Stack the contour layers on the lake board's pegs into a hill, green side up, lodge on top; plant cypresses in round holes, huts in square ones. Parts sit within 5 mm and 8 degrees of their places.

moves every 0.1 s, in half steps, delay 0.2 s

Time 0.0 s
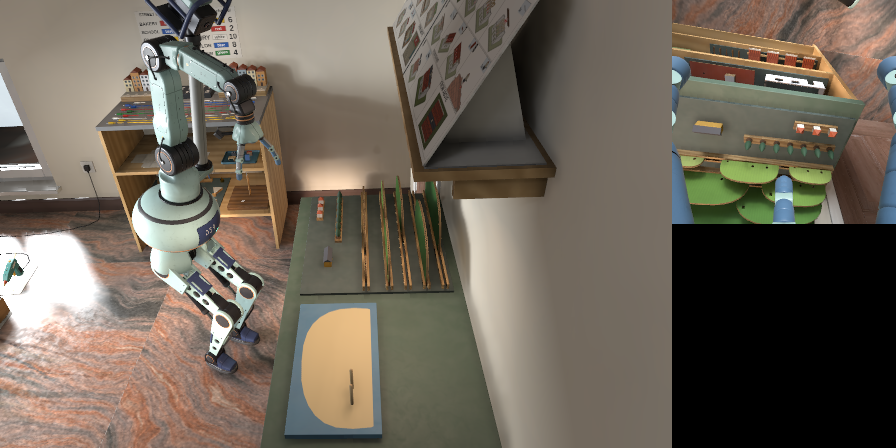C535 R425697625500600500540500592142t500418647i571541647m429541647e357619677

hold
B501499500
B504495501
B509490503
B514485504
B518480505
B521476505
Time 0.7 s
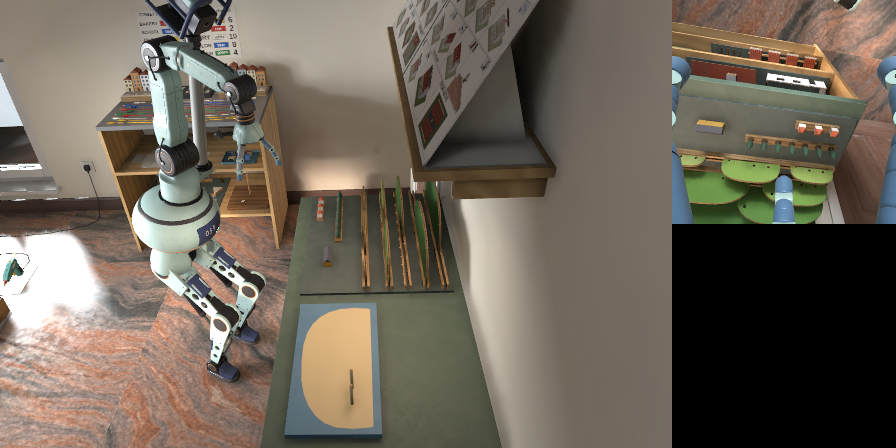C535 R426697623500600500539500592142t500418647i571541647m429541647e358619675

B523473506
B527470508
B529468508
B531466508
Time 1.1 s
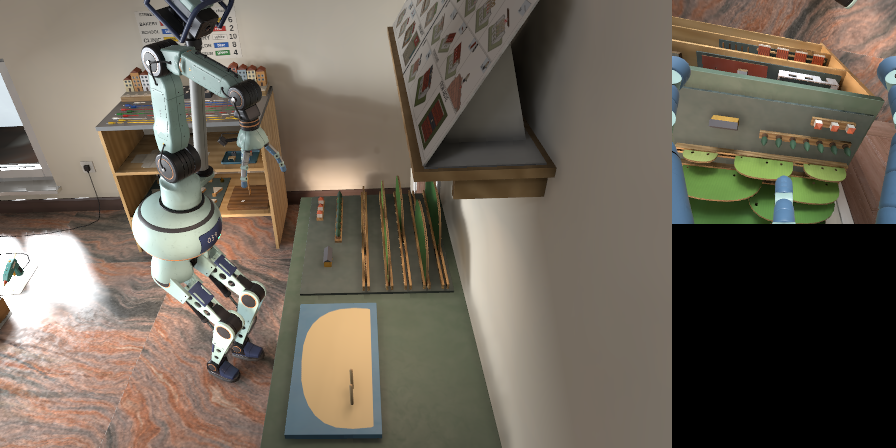C535 R431697611500600500538500593142t500418647i571541647m429541647e362619662

B532464509
B533463510
B532464509
B532464508
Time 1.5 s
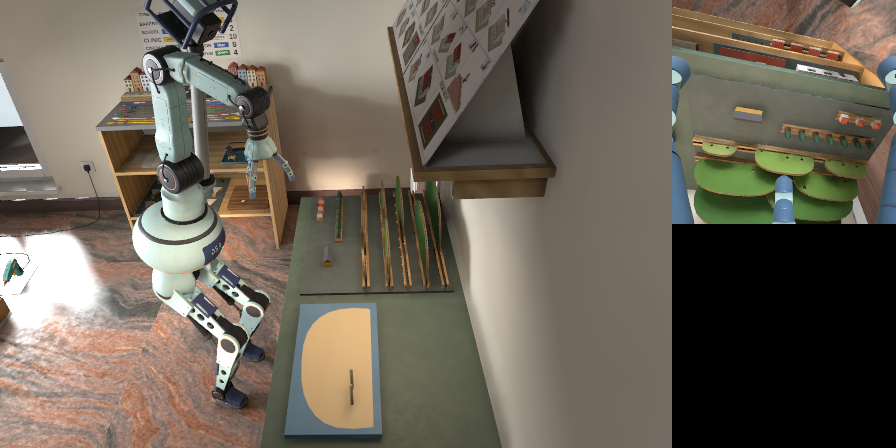C535 R440697591500600500535500594142t500418647i571541647m429541647e371619638

B530467508
B528469508
B526471507
B522475506
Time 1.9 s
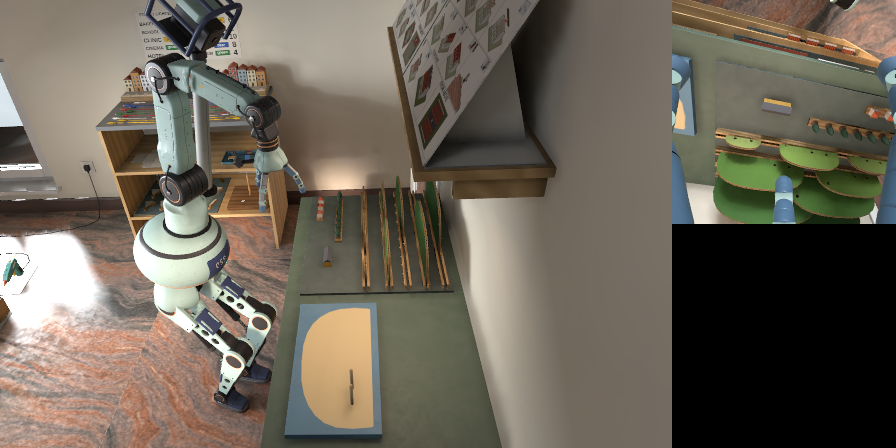C535 R448697576500600500533500594142t500418647i571541647m429541647e376619624

B518479505
B515483504
B512487503
B507492502
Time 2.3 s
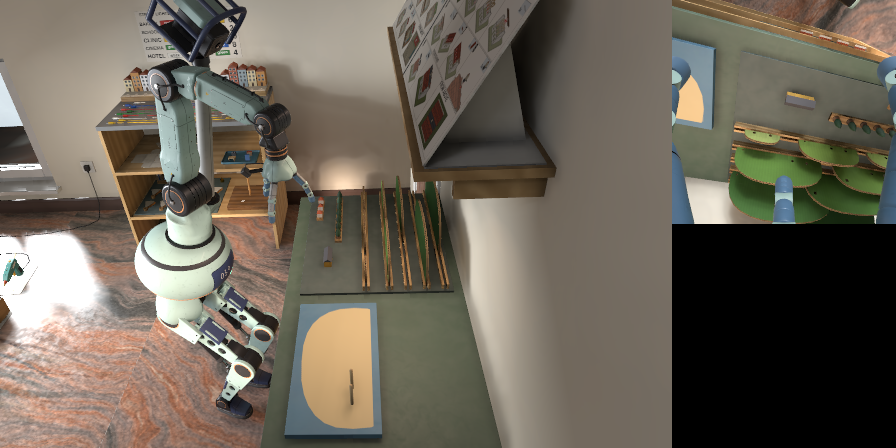C535 R454697563500600500531500595142t500418647i571541647m429541647e382619609

hold
hold
hold
hold
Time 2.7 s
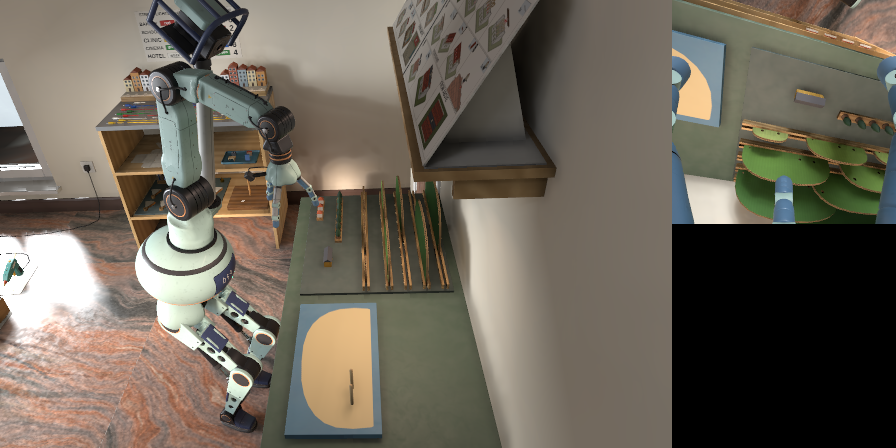C535 R457697559500600500531500595142t500418647i571541647m429541647e384619605

hold
hold
hold
R500496500
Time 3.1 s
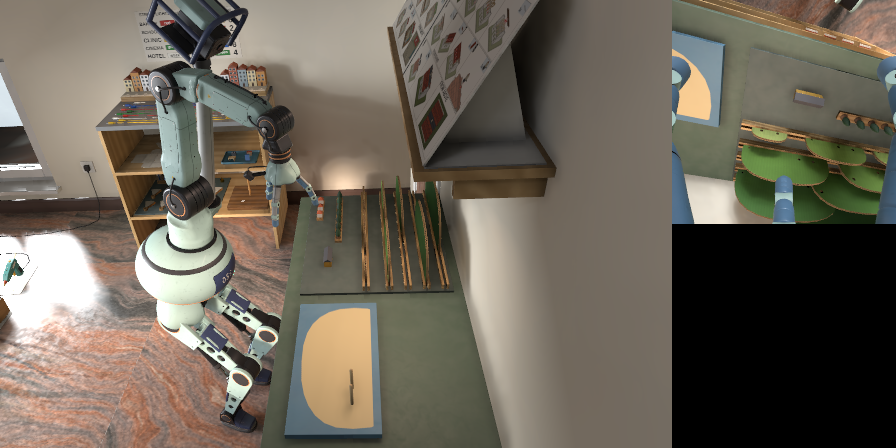C535 R457697559500600500531500595142t500418647i571541647m429541647e384619605

R500484500e500486500
R500470500e500468500
R503456499e500458500
R503448499e500458500
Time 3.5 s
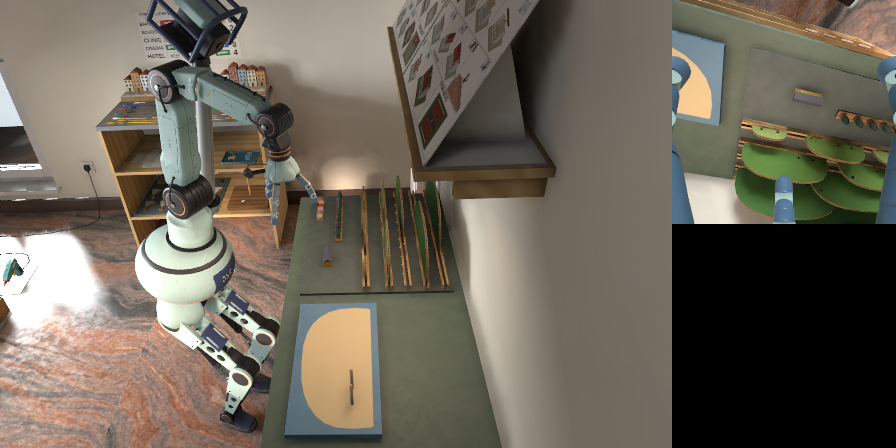C535 R456694559500600500531500595142t500418647i571541647m429541647e384618605

R501446498e497456501
R500454500e498456499
R502462501500500500500e500456500
R503462499e498456499
